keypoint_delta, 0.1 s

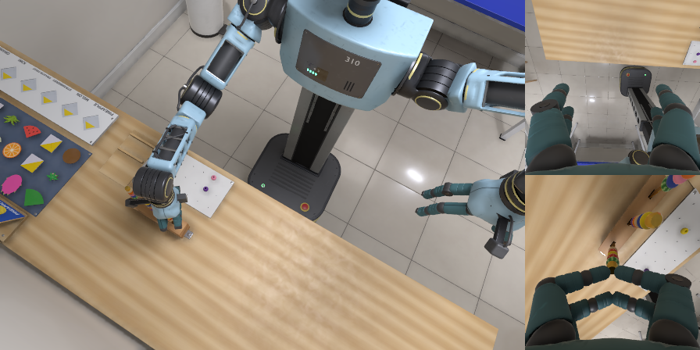R -192 908 249, 0 100 0, -14 0 99, 4, tips 19 -10 110, 19 10 110, -19 6 108, -19 -6 108. L 388 561 148, 0 100 0, -89 0 46, 112, tips 19 66 131, 19 -66 131, -19 -66 131, -19 66 131. Base. Camera 1078, 6 93 37, 100 -6 0

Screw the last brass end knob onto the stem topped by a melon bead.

R500501501502499495498499504t500497500i500504500m500503500r500497500 L500500500 B500500500
